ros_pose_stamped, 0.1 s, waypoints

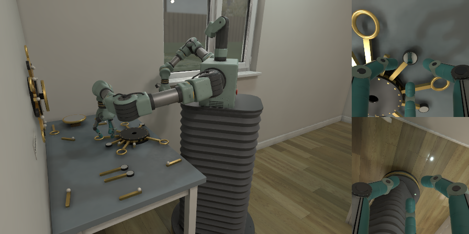R 444 -384 916, 0 0 -100, -83 -56 0, 42, tips 0 -29 147, 25 14 147, -25 14 147. L 556 250 917, -1 0 -100, 74 67 0, 47, tips 0 32 146, 27 -16 146, -27 -16 147. Base. Camera -54 1166 1404, 24 -91 -35, -97 -26 1
right_pose: {position: {x: 0.4445, y: -0.3837, z: 0.9158}, orientation: {x: -0.884, y: 0.468, z: 0.000, w: 0.000}}
right_gripper: {position: 0.0419}
right_thumb: {thumb_x: 0.0000, thumb_y: -0.0292, thumb_z: 0.1470}
right_index: {index_x: 0.0250, index_y: 0.0141, index_z: 0.1468}
right_middle: {middle_x: -0.0250, middle_y: 0.0144, middle_z: 0.1465}
left_pose: {position: {x: 0.5564, y: 0.2499, z: 0.9167}, orientation: {x: -0.404, y: -0.915, z: 0.000, w: 0.003}}
left_gripper: {position: 0.0475}
left_thumb: {thumb_x: 0.0000, thumb_y: 0.0318, thumb_z: 0.1464}
left_index: {index_x: 0.0273, index_y: -0.0157, index_z: 0.1461}
left_middle: {middle_x: -0.0275, middle_y: -0.0162, middle_z: 0.1468}
base: {forward: 0.0000, left: 0.0000, turn_left: 0.000}

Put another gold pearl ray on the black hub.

right_pose: {position: {x: 0.4444, y: -0.3833, z: 0.9159}, orientation: {x: -0.883, y: 0.470, z: -0.003, w: 0.000}}
right_thumb: {thumb_x: 0.0000, thumb_y: -0.0290, thumb_z: 0.1472}
right_index: {index_x: 0.0254, index_y: 0.0142, index_z: 0.1469}
right_middle: {middle_x: -0.0254, middle_y: 0.0141, middle_z: 0.1471}
left_pose: {position: {x: 0.5558, y: 0.2501, z: 0.9170}, orientation: {x: -0.402, y: -0.916, z: 0.002, w: 0.003}}
left_gripper: {position: 0.0473}
left_thumb: {thumb_x: 0.0000, thumb_y: 0.0328, thumb_z: 0.1457}
left_index: {index_x: 0.0276, index_y: -0.0150, index_z: 0.1460}
left_middle: {middle_x: -0.0261, middle_y: -0.0151, middle_z: 0.1459}
base: {forward: 0.0000, left: -0.0062, turn_left: 0.032}
